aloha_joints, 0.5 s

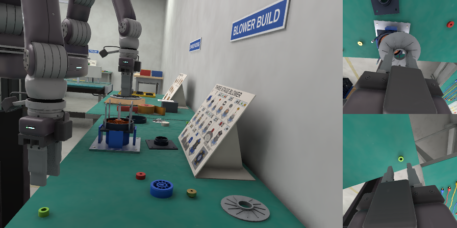R joints 37 50 19 91 -1 20 -42, 387 -434 88, -1 0 -100, 10 -99 0, 38. L joints -27 14 37 100 1 29 37, 371 26 215, 1 -1 -100, 18 -98 2, 38. Torso joints 806. Base. Camera 714 -868 326, -18 97 -18, 97 20 9
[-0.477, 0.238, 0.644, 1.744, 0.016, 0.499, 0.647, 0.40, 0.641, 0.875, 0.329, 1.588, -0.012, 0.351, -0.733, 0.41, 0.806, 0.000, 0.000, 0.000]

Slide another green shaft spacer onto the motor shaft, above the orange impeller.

[-0.459, 0.173, 0.682, 1.837, 0.013, 0.442, 0.630, 0.30, 0.641, 0.878, 0.329, 1.586, -0.014, 0.349, -0.731, 0.41, 0.806, 0.000, 0.000, 0.000]
